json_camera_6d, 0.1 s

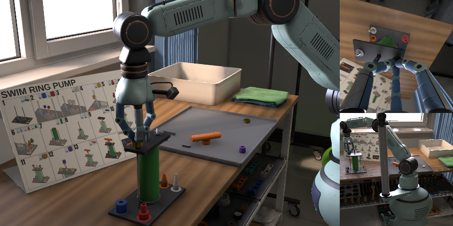R -78 55 948, 1 94 35, -72 25 -64, 1, tips 0 -11 145, 7 2 144, -7 2 144. Base. Camera 565, 0 -95 -32
{"arm": {"position": [-0.078, 0.055, 0.948], "rotation": [0.689, 0.246, -0.682, -0.725, 0.249, -0.643], "gripper": 0.001, "thumb": [0.000, -0.011, 0.145], "index": [0.007, 0.002, 0.144], "middle": [-0.007, 0.002, 0.144]}, "base": [0.000, 0.000, 0.000]}

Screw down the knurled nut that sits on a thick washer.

{"arm": {"position": [-0.078, 0.059, 0.947], "rotation": [0.271, 0.330, -0.904, -0.962, 0.109, -0.249], "gripper": 0.000, "thumb": [0.000, -0.008, 0.144], "index": [0.006, 0.003, 0.144], "middle": [-0.006, 0.003, 0.144]}, "base": [0.000, 0.000, 0.000]}
